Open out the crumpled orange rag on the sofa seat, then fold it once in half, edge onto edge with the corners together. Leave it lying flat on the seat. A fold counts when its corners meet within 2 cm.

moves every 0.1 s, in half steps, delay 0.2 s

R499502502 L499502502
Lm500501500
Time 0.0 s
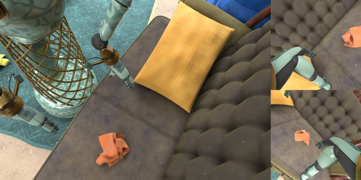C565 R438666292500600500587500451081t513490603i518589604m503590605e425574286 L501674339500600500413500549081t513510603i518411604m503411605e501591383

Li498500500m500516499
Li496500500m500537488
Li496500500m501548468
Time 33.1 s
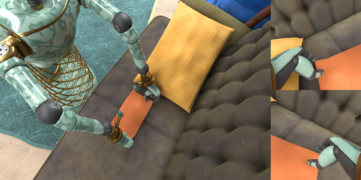C565 R515720289513595527574509434013t513522604i512557605m505537562e449642295 L541720337484595475404491528012t512478604i513444605m505464562e500637381

R495472481t499497500i500502500 L518472517
R489446475t499496500i500504500 L520448525t500504500i500496500
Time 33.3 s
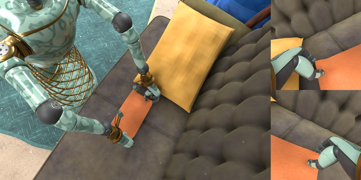C565 R515720289513595528574509434013t513521604i513557605m505537562e449642295 L541719337484595475405491528013t513478604i513443605m505463562e500636381

R482424476t500497500i500503500 L514424531t500503500i500497500
R458418490t500494500i500506500e451434470 L490418542t500507500i500493500
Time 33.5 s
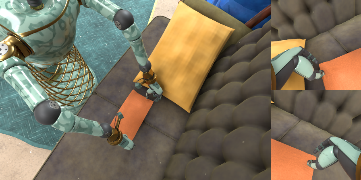C565 R514713285513595527574509434016t513519604i513559605m505537562e447637293 L544713340484595475404491528015t512480604i513441605m505463562e501631384

R432424510i500505500e431430468 L460424551
R445452515 L460452537
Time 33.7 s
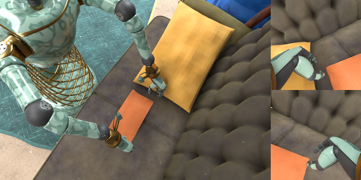C565 R512706283513595527574509434019t513518604i513561605m505537562e445634291 L545706343484595475404492528018t512482604i513439605m505463562e502626386

R478484510 L481484517
hold
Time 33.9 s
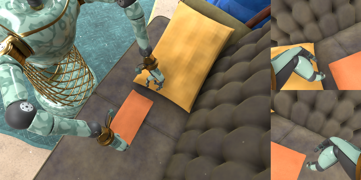C565 R505698284514595527575508434024t513514604i513565605m505537562e437626288 L540698348485595474404492528024t512486604i513435605m505463562e501615391

hold
R497502505
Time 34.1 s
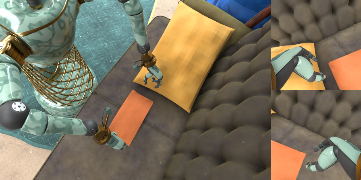C565 R504697285514595527574508434025t512513604i513565605m505537562e434624287 L539697349484595475404492528025t512487604i513435605m505463562e500612393

R495500504
hold
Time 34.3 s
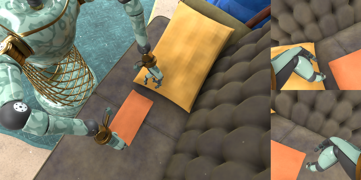C565 R504698285513595527574509434025t513513604i513565605m505537562e434624287 L539698349484595475404491528025t512487604i513434605m505463562e500613393

L499500502
hold
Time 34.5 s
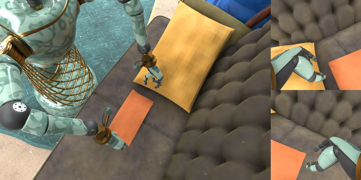C565 R504697285513595527574509434025t513513604i513565605m505537562e434624287 L539697349484595475404491528026t512487604i513434605m505463562e500612393

hold
hold
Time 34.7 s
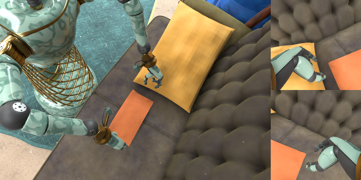C565 R504697285513595527574509434025t513513604i513565605m505537562e434624287 L539697349484595475404491528026t512487604i513434605m505463562e500612393

hold
hold
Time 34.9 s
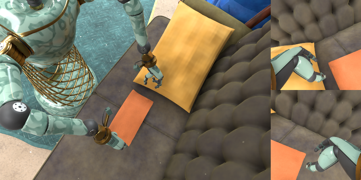C565 R504697285513595527574509434025t513513604i513565605m505537562e434624287 L539697348484595475404491528026t512487604i513434605m505463562e500612393

hold
hold
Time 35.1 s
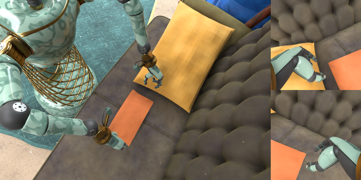C565 R504697285513595527574509434025t513513604i513565605m505537562e434624287 L539697348484595475404491528026t512487604i513434605m505463562e500612393

done
